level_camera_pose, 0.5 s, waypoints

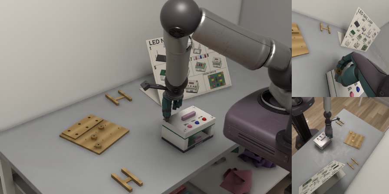R 107 781 1246, 0 100 0, 2 0 100, 21, tips 16 27 124, 24 63 125, 6 64 125, -10 40 66, -21 39 60. Base. Camera 891, 2 49 87, 100 -3 0
R527695562500600500502500600021t500500500i500500500m500500500r500500500l500500500 B500500500

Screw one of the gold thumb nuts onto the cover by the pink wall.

R527696562500600500581500559004t501511497i499496499m500497499r500500495l501501495
